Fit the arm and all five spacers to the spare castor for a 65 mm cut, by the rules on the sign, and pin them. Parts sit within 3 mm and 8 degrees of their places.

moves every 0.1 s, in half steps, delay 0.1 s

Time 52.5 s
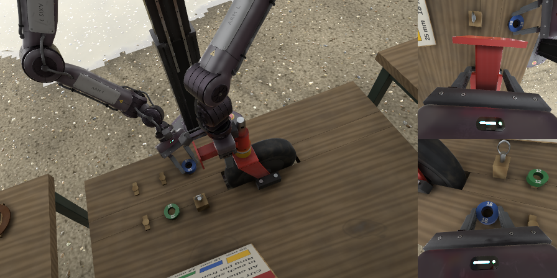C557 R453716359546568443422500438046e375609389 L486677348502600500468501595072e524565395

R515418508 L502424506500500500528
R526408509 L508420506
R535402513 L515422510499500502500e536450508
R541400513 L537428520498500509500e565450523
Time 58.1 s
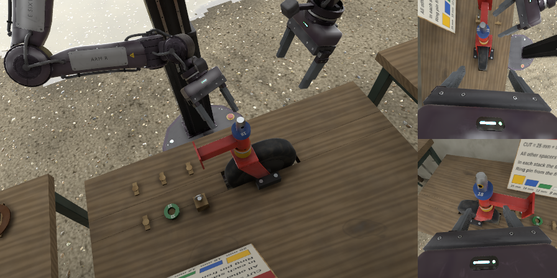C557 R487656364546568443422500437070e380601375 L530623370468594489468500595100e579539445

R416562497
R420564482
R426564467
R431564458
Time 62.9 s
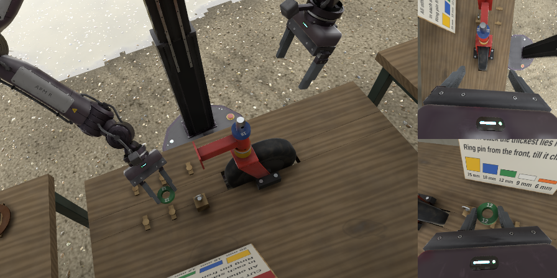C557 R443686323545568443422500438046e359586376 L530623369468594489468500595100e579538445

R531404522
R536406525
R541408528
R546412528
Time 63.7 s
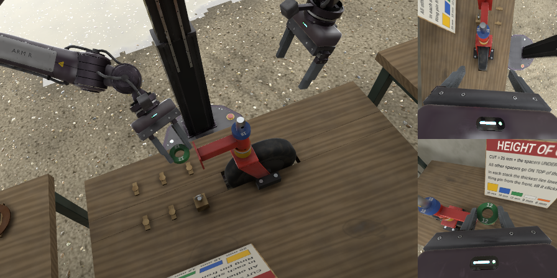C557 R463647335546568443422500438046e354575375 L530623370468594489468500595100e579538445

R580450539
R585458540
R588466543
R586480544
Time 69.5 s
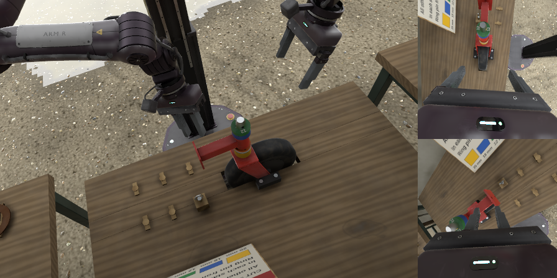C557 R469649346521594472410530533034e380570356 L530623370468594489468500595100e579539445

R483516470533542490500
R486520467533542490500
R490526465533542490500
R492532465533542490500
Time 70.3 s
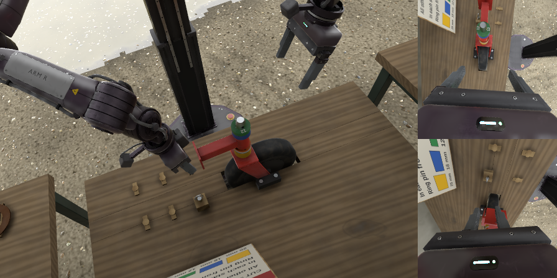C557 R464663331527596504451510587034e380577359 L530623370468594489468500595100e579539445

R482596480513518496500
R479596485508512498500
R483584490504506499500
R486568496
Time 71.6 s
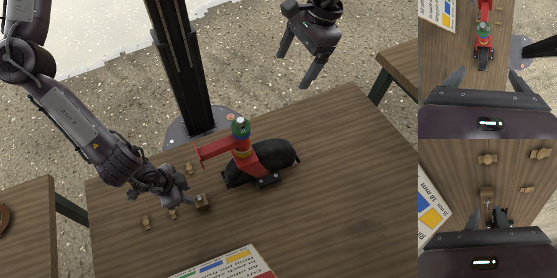C557 R458695325532594511467501594034e390589362 L530623369468594489468500595100e579539445

R517540508
R514538506500498500500
R512532507
R508522506
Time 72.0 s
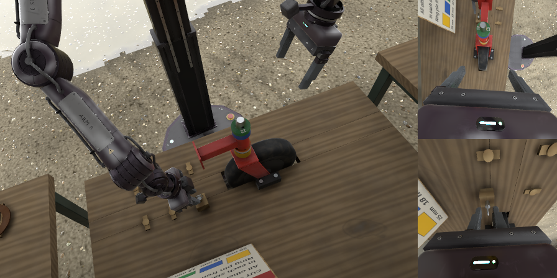C557 R462704326532594512465500594026e401594364 L530623369468594489468500595100e579539445

R502510506
hold
hold
R498498501500500500474
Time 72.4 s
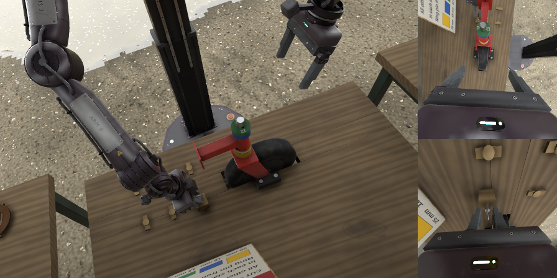C557 R463707327532594512465500594026e402595364 L530623370468594489468500595100e579539445

hold
hold
hold
hold
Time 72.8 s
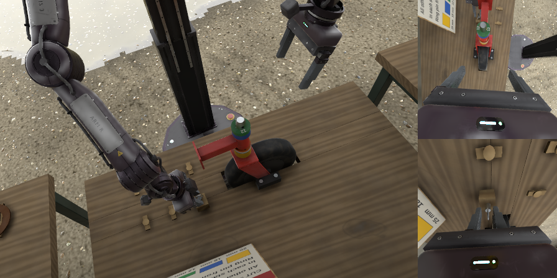C557 R463707326532594512465500594026e403595364 L530623369468594489468500595100e579539445

hold
hold
hold
hold
hold
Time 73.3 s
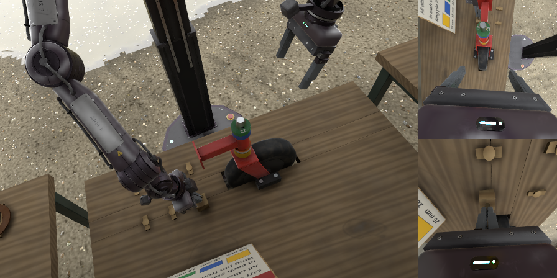C557 R463707326532594512465500594003e403595364 L530623370468594489468500595100e579539445

hold
hold
R499496504
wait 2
R497476505
R497454503e469476486
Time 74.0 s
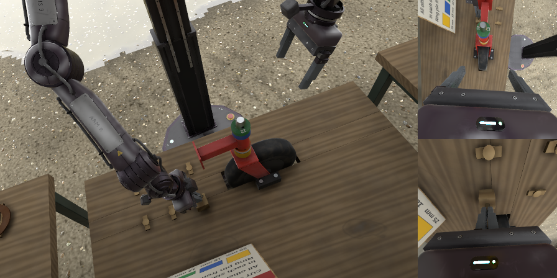C557 R463705327532594512465500594003e401594364 L530623369468594489468500595100e579539445

R499442502
R498444507498500499500
R494448521488500495500e430492510
R489450534476500490500e403498526
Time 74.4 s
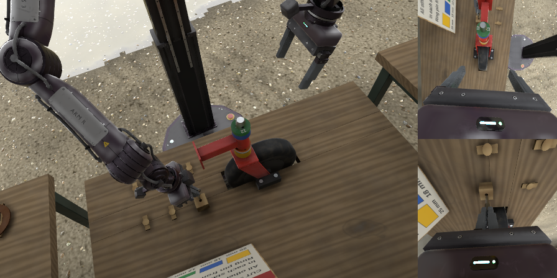C557 R462695327533594510465503594003e393590362 L530623369468594489468500595100e579539445

R483458549465500487500
R484466561456500484500
R490472567453500480500
R495470568452498479500
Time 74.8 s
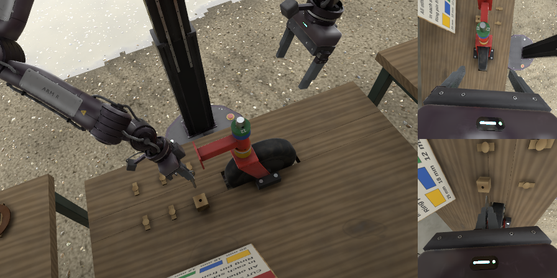C557 R459686338541589483467532589003e369588370 L530623370468594489468500595100e579538445

R501468568451498481500
R507466567451500481500e467522551
R515460564453500480500e482544561
R520456567451500481500e502560564
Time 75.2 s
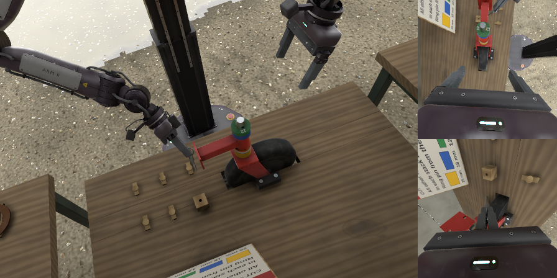C557 R460679353553571454473565571003e356589382 L530623369468594489468500595100e579538445

R532450568449502482500
R547444568448502480500
R562438563449500482500
R573434558449500484500
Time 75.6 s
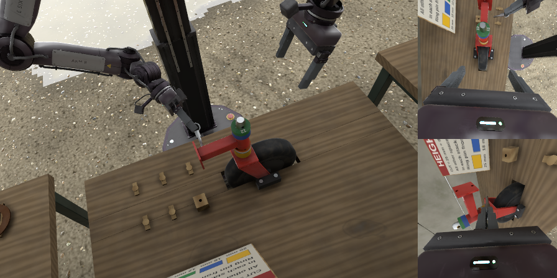C557 R467668367560543433485589543003e360602394 L530623370468594489468500595100e579538445

R577432550453500482500e573566556
R576430540455500482500e564556569
R569436522463500486500e548540565
R555450503474500489500e538524543
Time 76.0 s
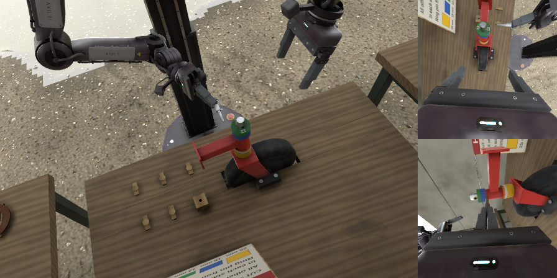C557 R484653376563510423496599510003e374617407 L530623370468594489468500595100e579539445

R534468494486500494500e526512517
R511486495493500498500
hold
R496500501
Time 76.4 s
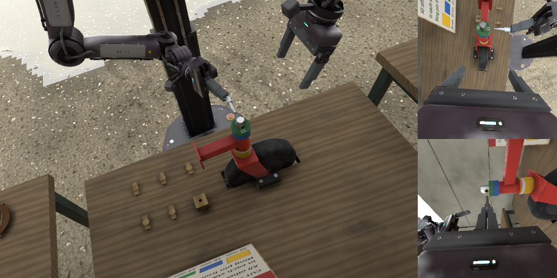C557 R490648375563500422500600500003e380620413 L530623370468594489468500595100e579538445

hold
hold
hold
R498500501
hold
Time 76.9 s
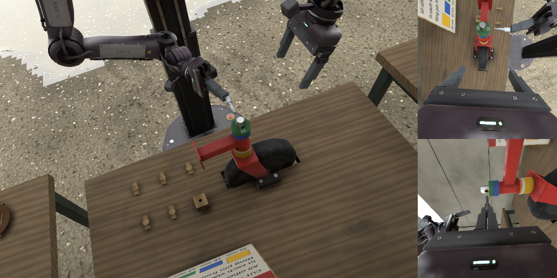C557 R490648375563500423500600500003e380620413 L530623370468594489467500595100e579538445

hold
hold
R502498487
R507498473499498498500
R507498473
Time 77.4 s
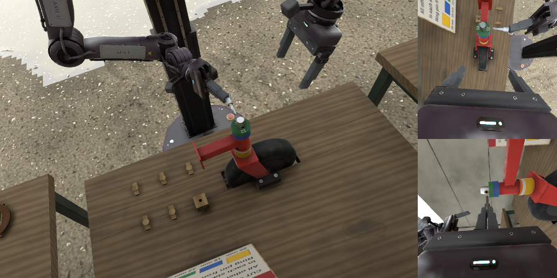C557 R491648372564500423500600500003e381620412 L530623370468594489468500595100e579538445

R505498480
R504498484
R502498487
R504498484
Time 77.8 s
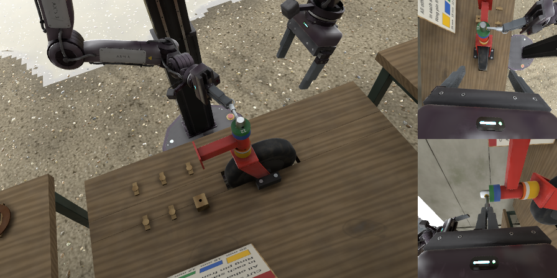C557 R493648368564500423500600500003e381620410 L530623370468594489468500595100e579538445

R505498480
R506498477
R506498477
R506498477
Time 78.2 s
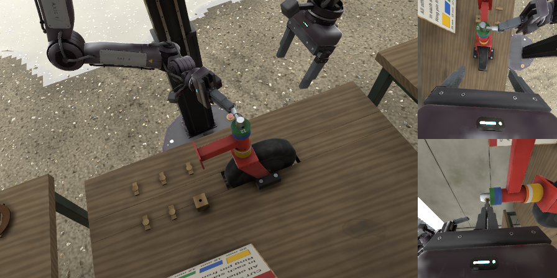C557 R494648365564499423500600500003e382620408 L530623370468594489468500595100e579538445

R505498482
R506498477
R507498475
R509498472
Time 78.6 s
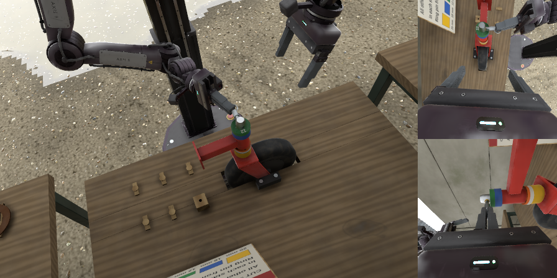C557 R494648363564499424500600500003e382620407 L530622370468594488468501595100e579538445

R507498473
R505498476
R506498477
R506498477
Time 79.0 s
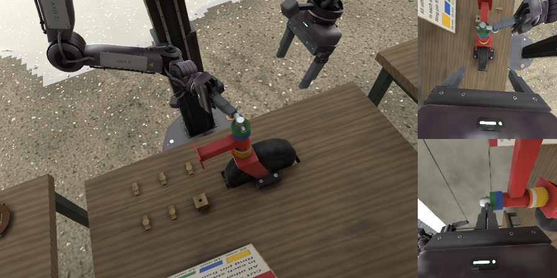C557 R495648360564499424501600500003e383620406 L530623370468594489468500595100e579538444

R507498475
hold
hold
hold
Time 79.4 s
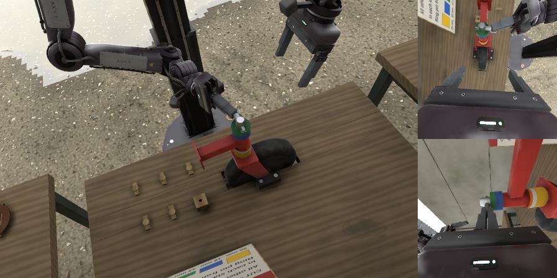C557 R495648360565500424501600500003e383620406 L530622370468594488468501595100e579538444

R503498482
R500498492
R498498501
R496498507
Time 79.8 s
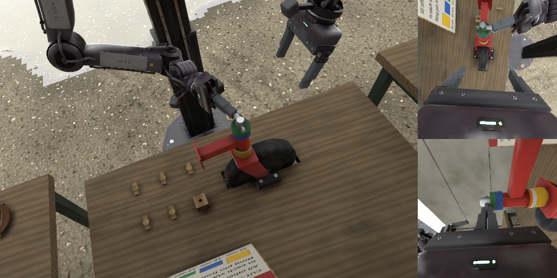C557 R496648360564500424500600500003e383620406 L530623370468594489467500595100e579539444

R495498510
hold
hold
R495498506500500500527
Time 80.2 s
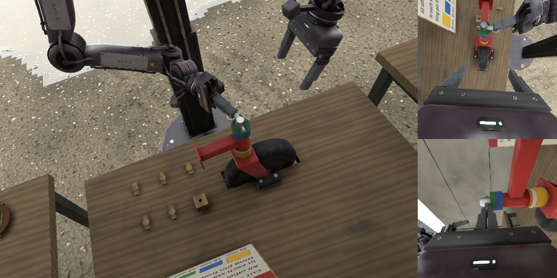C557 R496648360564500423500600500003e383620407 L530623369468594489467500595100e579538445

R497498503
hold
R493500506499500498530
R482500518e491496496
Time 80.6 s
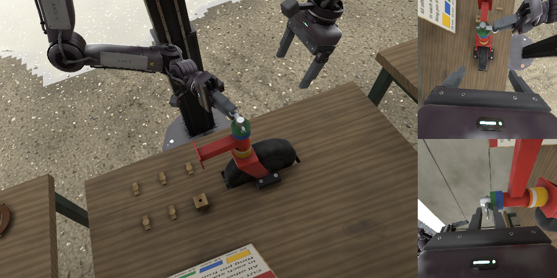C557 R495647361564499423500600500031e383620407 L530623370468594488467500595100e579538445

R467500530
R449500532
R432500524
R417498508
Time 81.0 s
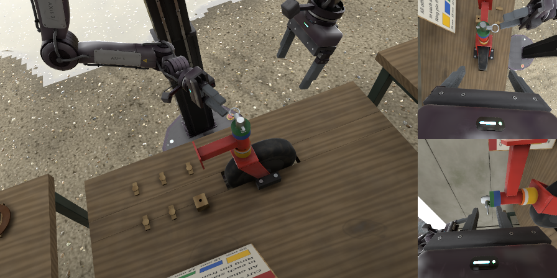C557 R487648367564499423501600500040e378618408 L530623370468594489468500595100e579538445

R410498491
R423500485
R442498488
R469498494500500500500
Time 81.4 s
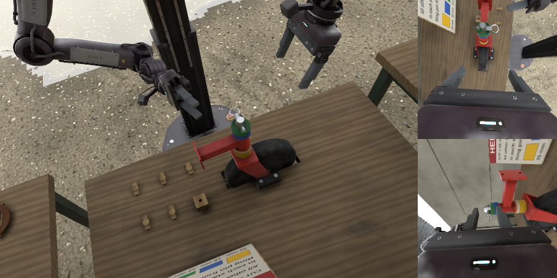C557 R469648365564499423501600500040e363610407 L530623369468594489468500595100e579538445

hold
hold
hold
R499500502
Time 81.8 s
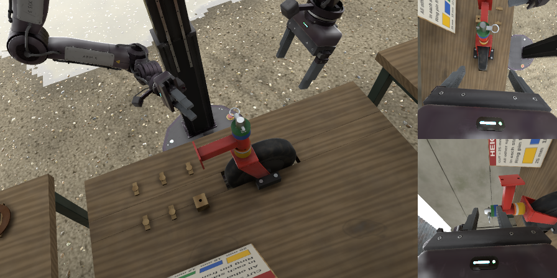C557 R468647365564499423501600500040e362609406 L530623370468594489468500595100e579538445

hold
hold
hold
hold
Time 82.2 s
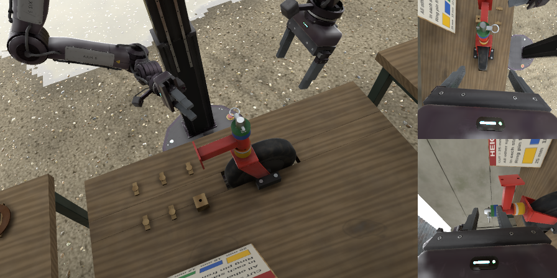C557 R468648365564499423501600500040e362609407 L530623370468594489468500595100e579538445

hold
hold
hold
hold
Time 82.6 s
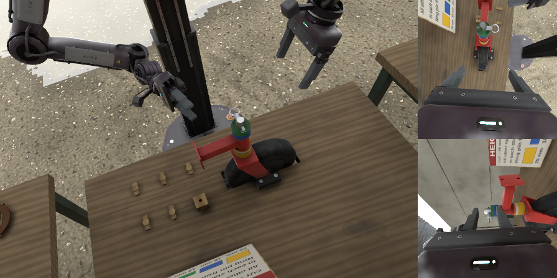C557 R468648365564499423501600500040e362609407 L530623370468594489468500595100e579538445

done
